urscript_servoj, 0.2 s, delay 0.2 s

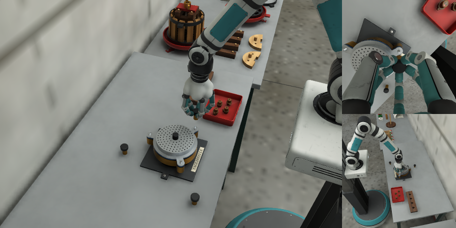R joints 0 25 124 0 30 -162, 487 1 161, 0 0 -100, -95 31 0, 24, tips 0 -19 146, 19 -6 145, 12 16 145, -12 16 146, -19 -6 145. Torso joints 833. Base. Camera 230 870 1010, 27 -67 -69, -92 -39 2
servoj([-0.0010, 0.4450, 2.1643, -0.0032, 0.5295, -2.8264])
rq_move(217)
set_thumb([0.000, -0.019, 0.146])
set_index([0.019, -0.006, 0.145])
set_middle([0.012, 0.016, 0.145])
set_ring([-0.012, 0.016, 0.146])
set_little([-0.019, -0.006, 0.145])
set_torso([0.833])
set_base([0.000, 0.000, 0.0000])

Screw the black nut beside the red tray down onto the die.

servoj([-0.0070, 0.5209, 2.1604, 0.0094, 0.4647, -2.9247])
rq_move(240)
set_thumb([0.000, 0.000, 0.134])
set_index([-0.007, 0.002, 0.128])
set_middle([-0.003, -0.005, 0.128])
set_ring([0.004, -0.006, 0.127])
set_little([0.007, 0.003, 0.128])
